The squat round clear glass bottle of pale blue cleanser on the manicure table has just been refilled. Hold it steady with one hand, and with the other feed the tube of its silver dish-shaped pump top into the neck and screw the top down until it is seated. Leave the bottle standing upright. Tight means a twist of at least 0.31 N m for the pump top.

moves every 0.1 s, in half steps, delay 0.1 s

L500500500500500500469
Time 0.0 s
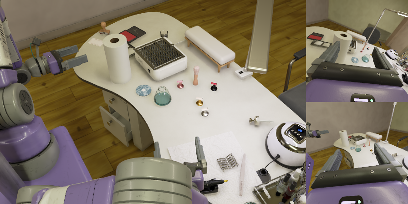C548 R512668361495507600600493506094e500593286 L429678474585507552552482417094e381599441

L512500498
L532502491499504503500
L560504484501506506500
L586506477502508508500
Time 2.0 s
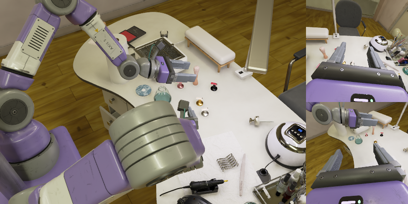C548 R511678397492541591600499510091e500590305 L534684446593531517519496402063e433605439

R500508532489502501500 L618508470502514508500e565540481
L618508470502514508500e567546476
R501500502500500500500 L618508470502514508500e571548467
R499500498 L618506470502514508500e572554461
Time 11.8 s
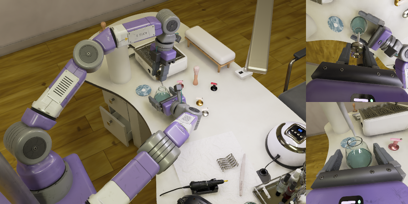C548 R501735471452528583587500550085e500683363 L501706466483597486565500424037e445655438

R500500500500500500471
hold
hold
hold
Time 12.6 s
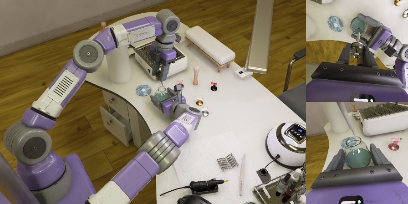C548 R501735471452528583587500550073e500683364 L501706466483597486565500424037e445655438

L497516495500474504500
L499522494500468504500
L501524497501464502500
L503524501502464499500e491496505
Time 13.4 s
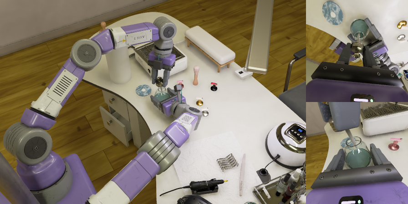C548 R501735471452528583587500550073e500683363 L502715465490597479593502462037e442656441

L504524502500464500500
L505524502498466501500
L503518501498472501500e491510512
L503514501498480501500e493512511
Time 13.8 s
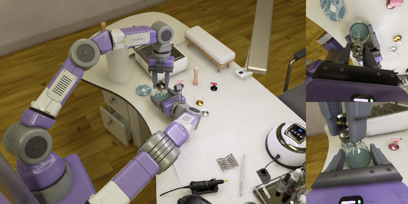C548 R501735471452528583587500550073e500683363 L502720466495597477599502487037e441657442

L501512502
L501514502
L501512502
L499508503500500500500
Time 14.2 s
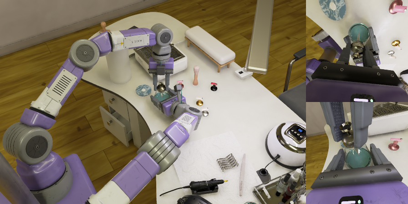C548 R501735471452528583587500550073e500683363 L503723466496597476600502493037e440659444

L498506505
L498504505498500501500
L498502505494500501500
L498502505488500500500
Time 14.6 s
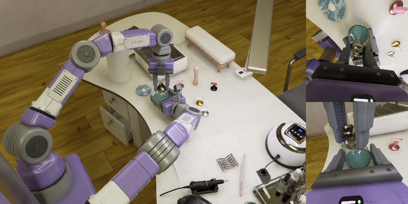C548 R501735472452527583587500550073e500683364 L503724466496597474600502494037e440660444

L500502504485500502500
L500502504485500502500
L499504503487500501500
L498504501488500500500
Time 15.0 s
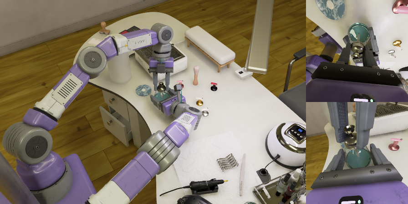C548 R501735472452527583587500550073e500684364 L503724467496593463600502494037e444667444

L499504498492500502500
L499506498
L499506498498500501500
hold
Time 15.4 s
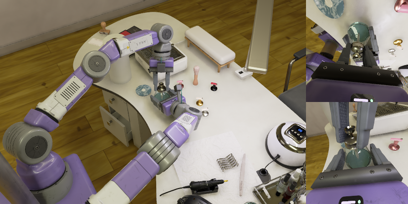C548 R501735471452527583587500550073e500684364 L503724466496591459600502494037e447671444

hold
L500500500500500500500
hold
hold
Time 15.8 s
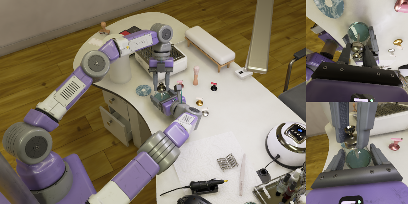C548 R501735471452527583587500550073e500684364 L503724466496591459600501494037e446671444

hold
L500500500500500500513
hold
hold
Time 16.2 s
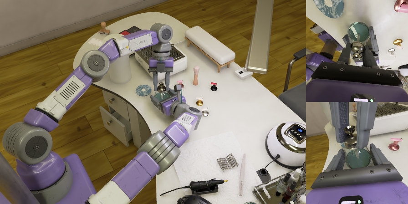C548 R501735471452527583587500550073e500684364 L503724466497591459600501494037e446671444

hold
hold
L499504503510500501500
L499508503522500499500e461458513
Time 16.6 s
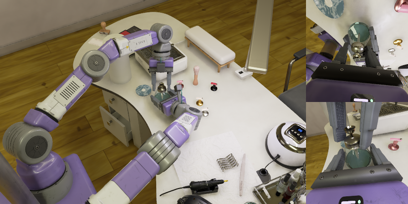C548 R501735471452527583587500550073e500684363 L503724466496591460600501494050e446671444

L499506503539500496500e444430511
L500502504550498495500
L500498504546480497500
L501500502534456499500
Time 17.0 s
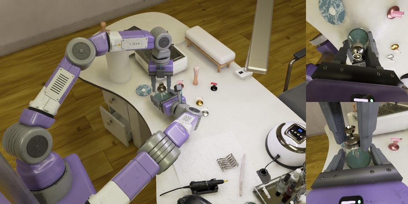C548 R501735471452527583587500550073e500684363 L503726467499599488600501496050e437658445

L500500500519428501500
L500500500508408502500
L500500500501398502500
L500500500500396500500
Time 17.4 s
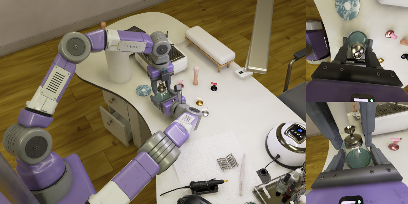C548 R501735471452527583587500550073e500684363 L503726468500600501587500550050e435649441

L500500500500396500500
L500500500500396500500
L500500500500396500500
L500500500500398500500
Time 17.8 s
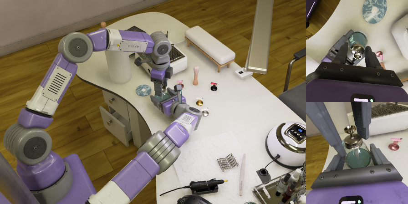C548 R501735471452527583587500550073e500684363 L503725468499600501528500596050e437647439

L500500500499418498500
L500500500499444498500
L499502498498458501500e523484471
L499502498499464503473e540476450
